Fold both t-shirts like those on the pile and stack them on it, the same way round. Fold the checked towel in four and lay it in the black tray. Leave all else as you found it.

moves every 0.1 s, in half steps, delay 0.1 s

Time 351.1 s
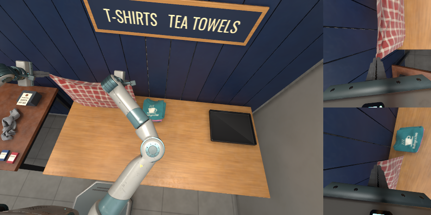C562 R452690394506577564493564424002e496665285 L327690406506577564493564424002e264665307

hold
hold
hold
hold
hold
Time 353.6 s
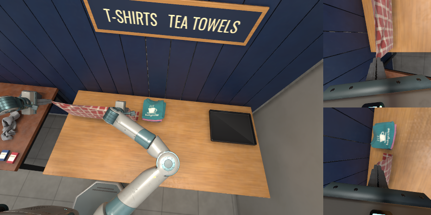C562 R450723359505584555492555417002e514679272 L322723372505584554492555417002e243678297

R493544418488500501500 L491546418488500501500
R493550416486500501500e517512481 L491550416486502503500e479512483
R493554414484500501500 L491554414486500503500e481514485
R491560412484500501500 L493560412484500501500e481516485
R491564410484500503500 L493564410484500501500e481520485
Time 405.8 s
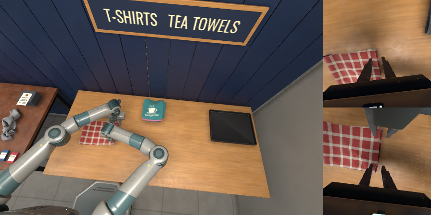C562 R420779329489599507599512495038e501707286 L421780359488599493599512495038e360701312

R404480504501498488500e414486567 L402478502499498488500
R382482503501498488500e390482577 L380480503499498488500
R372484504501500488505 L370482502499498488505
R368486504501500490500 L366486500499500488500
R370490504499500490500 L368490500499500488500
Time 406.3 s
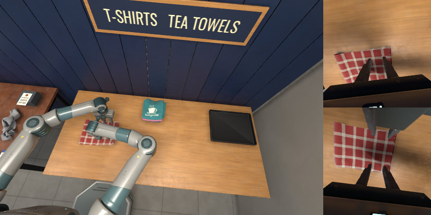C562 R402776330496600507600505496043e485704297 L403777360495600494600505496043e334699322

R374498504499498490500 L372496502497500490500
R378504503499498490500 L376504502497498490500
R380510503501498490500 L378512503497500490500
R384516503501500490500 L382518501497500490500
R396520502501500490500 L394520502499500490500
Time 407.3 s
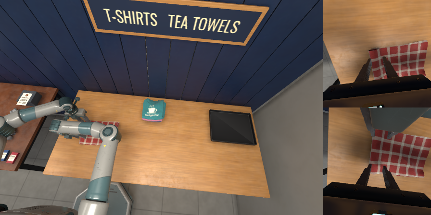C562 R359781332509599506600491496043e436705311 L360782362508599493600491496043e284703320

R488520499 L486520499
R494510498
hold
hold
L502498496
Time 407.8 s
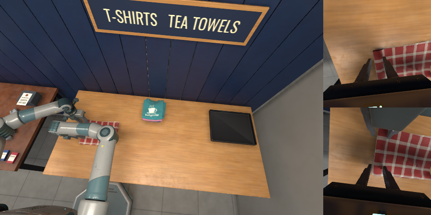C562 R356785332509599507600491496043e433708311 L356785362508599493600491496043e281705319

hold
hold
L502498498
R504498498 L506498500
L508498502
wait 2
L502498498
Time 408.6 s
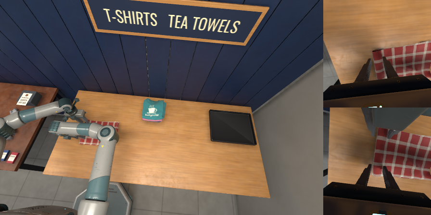C562 R356785332509599507600491496043e433708311 L357786362508599493600491496043e282705319

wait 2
R502510498 L502510496
R502524498 L502522496
R502534496 L500532496
R502532498 L500530498
R502526498 L500526498
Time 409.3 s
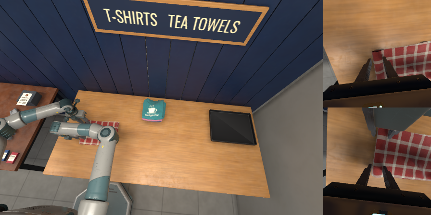C562 R356788332509599506600491496043e433710311 L357788362508599493600491496043e283707319

R502522498 L502520498
R502516496 L502514498
R502512496 L502510498
hold
hold
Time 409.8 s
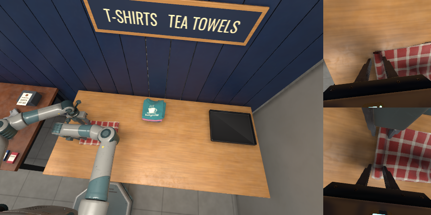C562 R356792332509599507600491496042e432712310 L357793362508599493600491496043e283709319

hold
R504504498 L502504498
R506504498500500498495 L504504498498500500494
R508504498 L506504498
R510504497500500498495 L508504498500500500490
R512504497 L508504496
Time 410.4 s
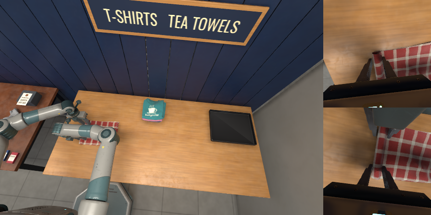C562 R356793332509599507600492496033e433712310 L358793362509599493599491496033e284709319

R514504497500500500491 L510502495500500502492
R516504497500500498490 L512502495
R514504497500500498496 L510504497498500502495
R512504497 L510504497
R510504497500500500493 L510504497500500500494
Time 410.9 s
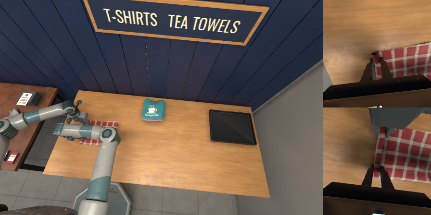C562 R358793332509599507600491496023e434712310 L359793362508599493600491496023e285709319

R510504497
L508504498500500500491
R508504498
L506506498500500500504
hold
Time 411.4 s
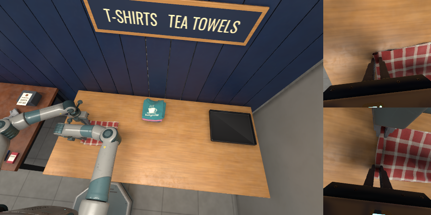C562 R359792332509599507600492496017e435712310 L360792362508599493600491496015e286709319

hold
L502504496
hold
hold
R502498498 L502498498
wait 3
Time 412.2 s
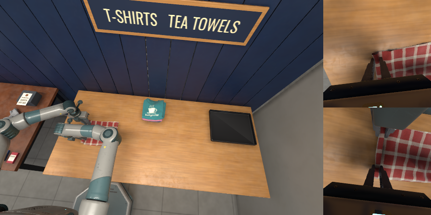C562 R359792332509599507600492496017e436712310 L360793362509599493600491496019e286709319

hold
R502502498500500500497 L502500498500500500492
R504502498500500500492 L504502498500500500491
R504502498500500500492 L504502498500500500491
R504502498500500500493 L504504498500500500493
R504502498500500500494 L504502498500500500493
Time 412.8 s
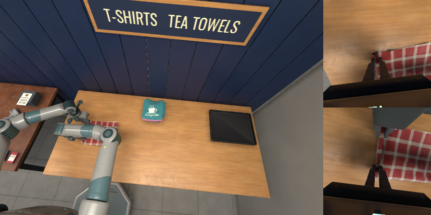C562 R359792331509599507600491496012e436712310 L361793362509599493600491496014e286709319

R504502498500500500494 L502502498500500500493
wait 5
R502490498 L502490498
R504476498500500498500 L504474498
R506460496 L506458498500500498500
R506448496500500496500 L506444498500500496500
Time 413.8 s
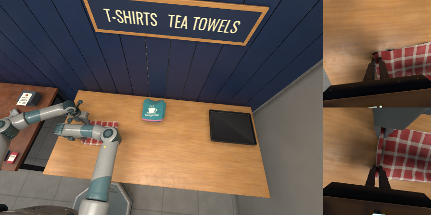C562 R360791332509599507600491496011e436710311 L361791362509599493600491496013e285708319

R510436495500498494500 L508436496500498494500
R512428495500498492500 L510428497500498492500
R518420495500496492500 L516420497500496492500
R524412497499496490500 L518412497501496490500
R528404496499496490500 L522404497501496490500
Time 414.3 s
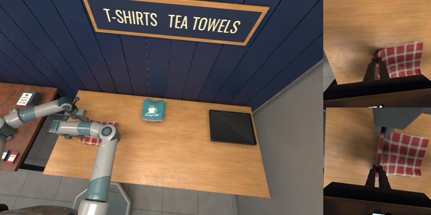C562 R361779331513599507599488497011e436703311 L362779362513599493599487497013e283703319

R530398496499496490500 L522398497501496490500
R528394496499496490500 L522394497499496490500
R528394496499496488500e502416496 L522394497499494490500
R522394497499496488500e496402492 L518394499499494490500
R516396497499496490500e485404491 L514396499499496490500
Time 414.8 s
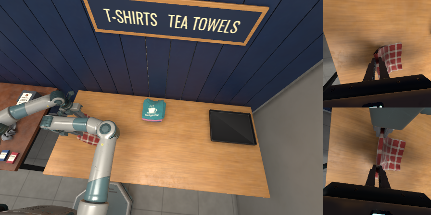C562 R367757331520598508598480501011e437685311 L367757362521598494598479501013e281693319

R508398498499494490500e481396485 L508398498499496490500
R504402498499494490500e479402481 L504400498499496490500
R502402500501494490500e473406480 L500402498499494490500
R502402500501494490500e470404474 L498402500501494490500
R502402500501494490500e468404470 L496404500501494490500
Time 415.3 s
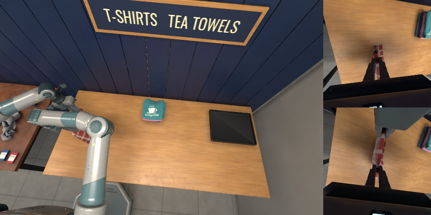C562 R368739331526596508596474504011e434668309 L368739362527596494596473504013e279686318

R500402500501494490500e464400464 L496402500501494490500
R500402500501494490500e464412464 L492404500501494490500
R498402500501494490500e462414460 L492402500501494490500
R496404500499494490500e459422458 L490404501501494490500
R496404500499494490500e455420455 L486402501501494490500
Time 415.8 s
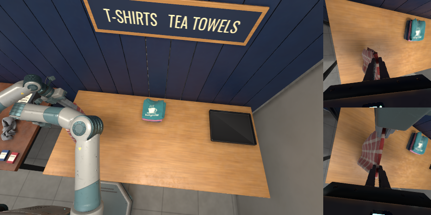C562 R368718332533594510594466509011e426645300 L366718362535594497593465508013e276676316

R494402500501494490500e453426453 L484404501499494490500
R494406500501494490500e455440459 L482408501499494490500
R496432498502496492500 L488434499
L494462498
R502488498500500498495
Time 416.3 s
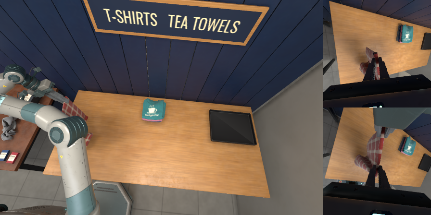C562 R366701332539591512591460512009e419633292 L363701363541591498591459512013e274670314

R504498500500500500495
R502498498
hold
hold
R502498496
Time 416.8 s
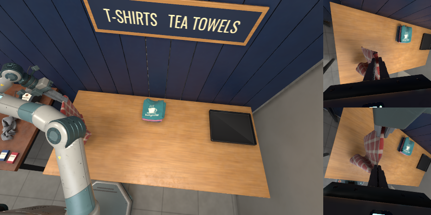C562 R366700333539591512591460512003e419633292 L363700363541591498591459512013e274670314

hold
hold
hold
hold
R504498496
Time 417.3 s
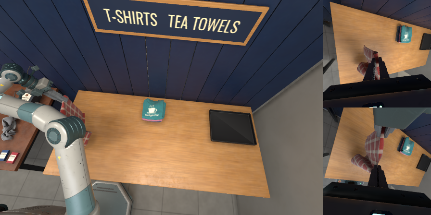C562 R366700333539591512591460512003e419633292 L363700363541591498591459512013e274670314

L504498496
hold
hold
hold
hold
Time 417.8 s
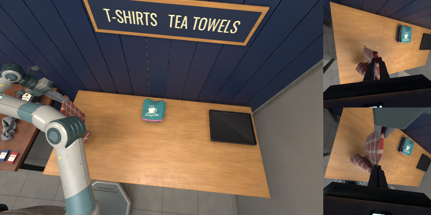C562 R367700332539591512591460512003e419633292 L363700363541591498591459512013e274670314

hold
hold
hold
hold
hold
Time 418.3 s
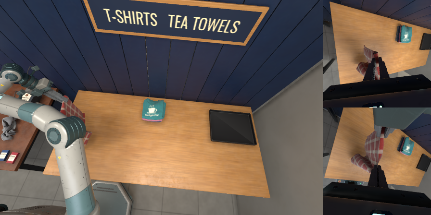C562 R367700332539591512591460512003e419633292 L363700363541591498591459512013e274670314

hold
hold
hold
hold
hold
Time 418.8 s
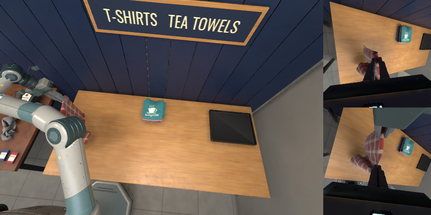C562 R367700332539591512591460512003e419633292 L363700363541591498591459512013e274670314

hold
hold
hold
R542498493500502498500e523478487 L546498493502502500500
R579500489500506498500e555468481 L588498491502506498500
R611498485502508496500e583466481 L623498486502508498500
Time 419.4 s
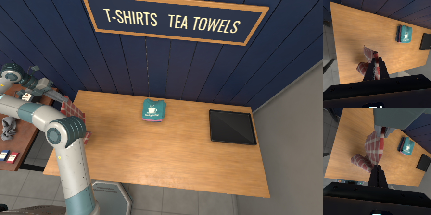C562 R369700332540591512590459512003e423630290 L365700363542591498590459511013e278669315

R619500483500510498500e591480488 L633500486502510498500
R611500485500510498500e584490493 L625502486502510496500
R597502486500510496500 L613502487500508496500
R585502487500510496500 L599504488500508494500
R577504487500510496500 L591504488500508496500
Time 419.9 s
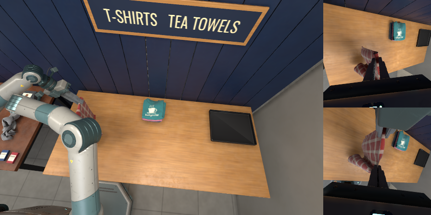C562 R391701330542590510590457506003e440627287 L390701361543590495590457505013e296668319

R571504490500510496500 L581506489502510496500
R564506490500510496500 L573506489502510496500
R552506491500510496500e530502496 L562506492502510496500
R540508492500510496500 L548508493502510496500
R528508494500510496500 L534508494502510496500
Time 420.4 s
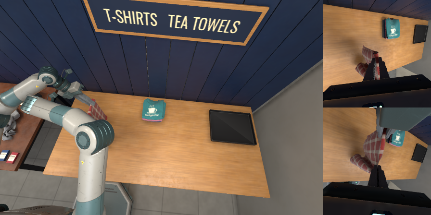C562 R403702329544589507590456500003e448627286 L405702359545589493589455500013e306669321

R518510495500510496500 L522510495500508496500
R508518496500508496500 L510516497500508496500
R500526498500508498500 L502526498
R492540498 L496540498500506498500
R488552499500504500500 L492552498
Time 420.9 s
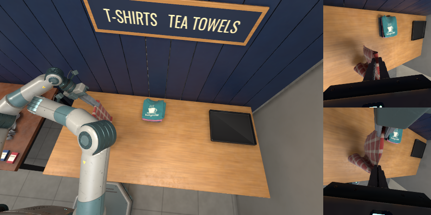C562 R407706328547588504588453494003e449628287 L409706359546588490588453494013e309673322

R484562499500504500500 L488560499500504500500
R480564499500504500500e476532528 L484564499
R474566500e474532528 L478566499500504502500
R468564500500502502500e472534528 L472566500500502502500
R460566500500500504500e468538530 L460566500500502504500
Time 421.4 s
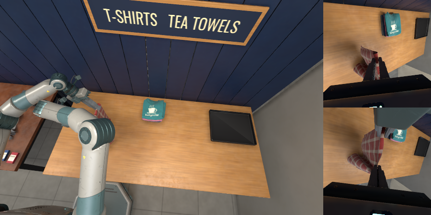C562 R404717329547588502588453492003e446633291 L407717359546588489588453492013e306679323

R452568501 L450568503500500504500
R444568503502500506500 L444568503500500504500
R440568504e458558537 L440566504500500506500
R436564504502500508500 L436566502500500506500
R436564502500500508500 L434564502502500508500
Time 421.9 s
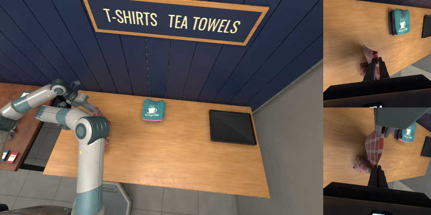C562 R393733330545589503589456491003e436643299 L396732360543589489589456491013e295689322

R430562504501500510500 L430562504501500510500
R426560505501500510500 L426560505501500510500
R422560505503500510500 L422558507501500510500
R422558505503500510500 L420560505501500510500
R420558507503500510500 L420558505501500510500
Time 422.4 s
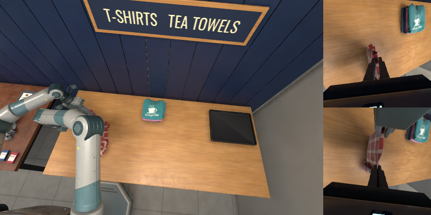C562 R380744331540592503591461491003e428652303 L383744361538592489591461491013e287693321

R422558505501500510500 L422558505501500510500
R424560505501500512500 L424558505503500510500
R428560504503500512500e449552511 L426560505503500512500
R428562504503500512500e450550507 L428560504503500512500
R428560504503498512500 L428560504501500512500e469514488
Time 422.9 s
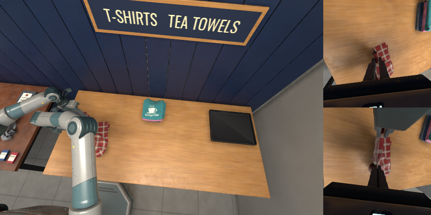C562 R364757332533594503594467491003e417662306 L367757363532594490594467491013e277698318

R430560504503500512500 L428562504501500512500e471518488
R430560504503500512500 L432560504501500512500
R436558506503500512500 L436558504501500512500
R440560504503500512500 L440558504501500512500
R444558503501500512500 L444556503503500512500
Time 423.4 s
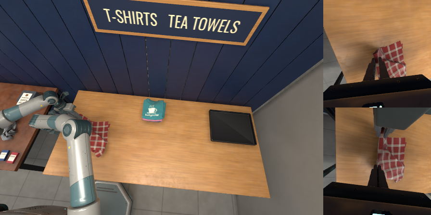C562 R348770334526597504596475491003e405674307 L351770364524597491596475491013e270702315

R448556503501500512500 L446556503503500512500
R452554503503498512500 L450554503503500510500
R456552503503498512500 L454552503501500510500
R458552501503500512500e482560501 L460552502501500510500
R462550502503500512500e484558501 L464550500501500510500
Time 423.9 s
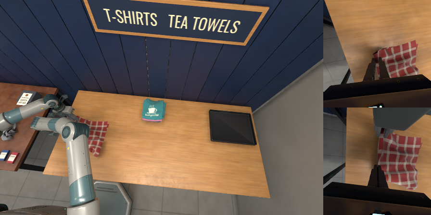C562 R338782335518598505598482491003e400684307 L340782365517598491598482491013e267706313

R476536501 L476536499502500508500
hold
L496504498
R500498496
hold
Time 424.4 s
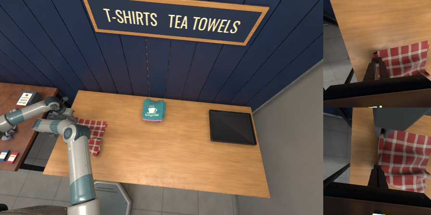C562 R333788335514599506599486491003e399689307 L336788366513599492599486491013e267708313

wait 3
L502496498
hold
hold
R500496498500500500509 L500496498500500500508
R498496500500500500520 L498496498500500500510
hold
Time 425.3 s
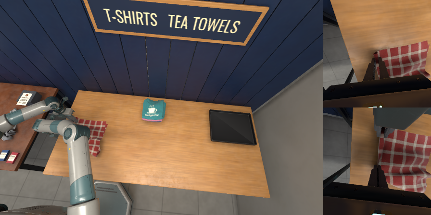C562 R333788335514599506599486491010e399689307 L336788366513599492599486491015e267708313

R498496498500500500512 L498496498500500500511
L498496498
R500494498500500502500 L498494498
R500486498500500506500 L500484498500500506500
R500476498501500510504 L500472498501500510504
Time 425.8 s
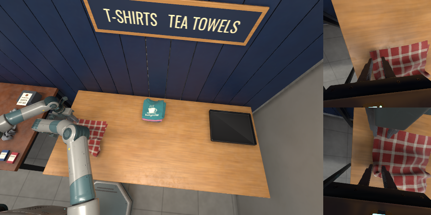C562 R333787335514599506599486491035e398689307 L336788366513599492599486491034e266708312

R500460498501500514500 L502456498501500516500
R502450498501500516500 L502446498501500516500
R500446498501500518500 L502448498501500518500
R504452498503500516500 L502454498501500516500
R512462495501500512500 L512470497501500512500
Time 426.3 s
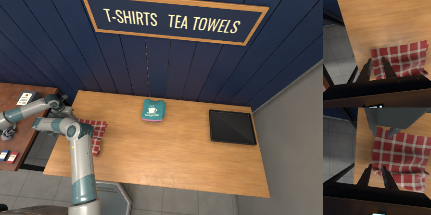C562 R332780335506600506599495491039e406684308 L335780366505600493599495491038e269702314

R524470497 L524484499498500508503
R546478493 L548494499496500504500
R568482490 L570498502494500504500
R593484488 L594496502
R611484487e600470504 L610496501496500504500
